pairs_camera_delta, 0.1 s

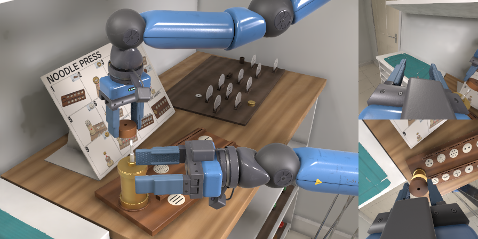R -118 14 874, -9 81 58, 79 -30 54, 47. L -59 83 654, -100 3 -8, -8 -50 86, 63. Base. Camera 670, 1 -86 -50

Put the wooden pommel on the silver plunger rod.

R: position x=+3 y=+3 z=-3 grip=-13 | base forward=+0 left=+0 turn_left=+0.0
